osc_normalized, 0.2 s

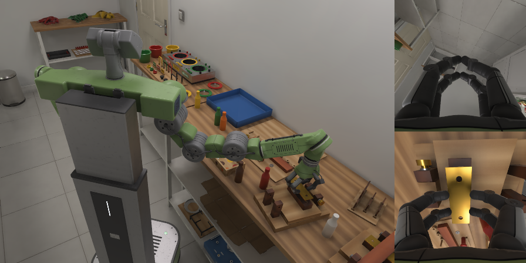R 52 -765 96, 0 1 -100, -52 86 0, 34, tips 18 -26 131, 18 24 130, -18 24 130, -18 -25 130. L 356 548 187, 61 35 -71, -74 58 -35, 0, tips 18 8 146, 18 -5 146, -18 -7 146, -18 6 146. Base. Camera -829 -497 961, 79 16 -59, 23 -97 4

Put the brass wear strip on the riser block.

[-0.063, -0.021, -0.042, 0.000, 0.000, 0.000, 0.70, 0.000, 0.000, 0.000, 0.000, 0.000, 0.000, 0.000, 0.000, 0.000, 0.000, 0.000, 0.000, -0.003, 0.001, 0.000, 0.000, 0.000, 0.000, 1.00, 0.000, 0.000, 0.000, 0.000, 0.000, 0.000, 0.000, 0.000, 0.000, 0.000, 0.000, 0.000, 0.000, 0.000, 0.000]
